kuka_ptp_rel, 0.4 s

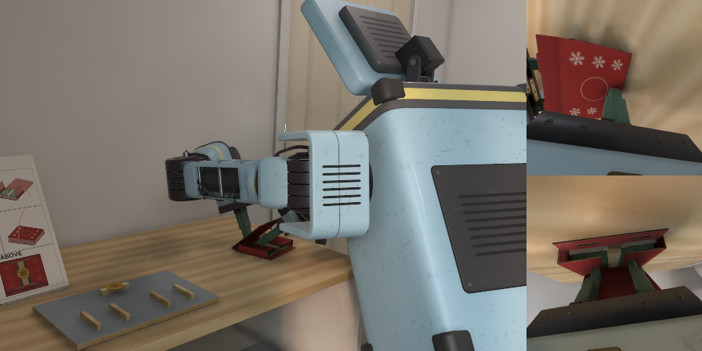R joints 108 7 -94 101 -146 56 -119, 511 158 32, 51 56 -65, -74 68 0, 50. L joints 113 32 -84 70 104 -95 -16, 565 196 30, -32 -23 -92, 75 54 -39, 0. Torso joints 343. Base. Camera -724 651 450, 92 -35 -18, -35 -94 4

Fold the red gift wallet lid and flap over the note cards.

R: GRIP(50.3)
L: PTP_REL {A1 -0.06, A2 0.42, A3 -0.06, A4 1.27, A5 -0.80, A6 0.92, A7 0.58}
L: GRIP(0.3)
